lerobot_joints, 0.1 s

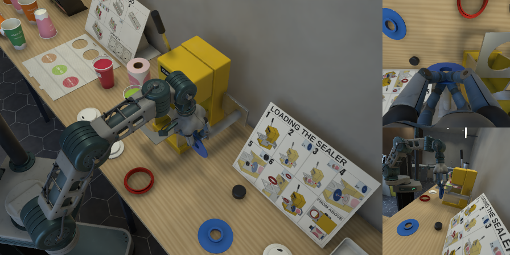R joints 35 -82 31 62 4 76 -50, 546 267 223, 14 13 -98, -6 99 12, 3, tips 0 -11 156, 11 0 156, 0 11 157, -12 0 156. Torso joints 588. Base. Camera 624 -417 1150, -8 61 -79, 99 14 1
{"j1.pos": 34.9, "j2.pos": -81.9, "j3.pos": 30.8, "j4.pos": 61.7, "j5.pos": 3.7, "j6.pos": 76.3, "j7.pos": -49.9, "grip.pos": 2, "thumb_x.pos": 0.0, "thumb_y.pos": -10.9, "thumb_z.pos": 155.9, "index_x.pos": 11.3, "index_y.pos": 0.0, "index_z.pos": 156.1, "middle_x.pos": 0.0, "middle_y.pos": 11.4, "middle_z.pos": 157.0, "ring_x.pos": -11.5, "ring_y.pos": 0.0, "ring_z.pos": 156.4, "t1.pos": 588.2, "forward.pos": 0.0, "left.pos": 0.0, "turn_left.pos": 0.0}

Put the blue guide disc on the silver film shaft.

{"j1.pos": 28.8, "j2.pos": -76.8, "j3.pos": 33.7, "j4.pos": 57.6, "j5.pos": 7.9, "j6.pos": 79.3, "j7.pos": -53.5, "grip.pos": 0, "thumb_x.pos": 0.0, "thumb_y.pos": 15.6, "thumb_z.pos": 138.2, "index_x.pos": -23.7, "index_y.pos": 1.0, "index_z.pos": 128.1, "middle_x.pos": 1.0, "middle_y.pos": -28.6, "middle_z.pos": 124.0, "ring_x.pos": 27.5, "ring_y.pos": 1.0, "ring_z.pos": 124.4, "t1.pos": 588.2, "forward.pos": 0.0, "left.pos": 0.0, "turn_left.pos": 0.0}
